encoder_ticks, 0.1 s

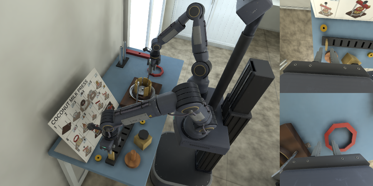R joints 18 20 2 118 -32 40 31, 372 -315 49, 0 0 -100, -39 -92 0, 34. L joints 20 26 -1 87 -20 62 -21, 470 408 126, 0 0 -100, -16 -99 0, 25. Torso joints 476. Base. Camera 303 865 1005, 9 -69 -72, -98 -19 7
2253,2280,2070,3396,1681,2501,2405,34,2273,2341,2036,3033,1815,2751,1806,25,476,0,0,2048

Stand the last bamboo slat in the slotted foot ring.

2253,2280,2070,3396,1681,2501,2405,34,2274,2346,2035,3034,1814,2745,1806,25,476,0,0,2048
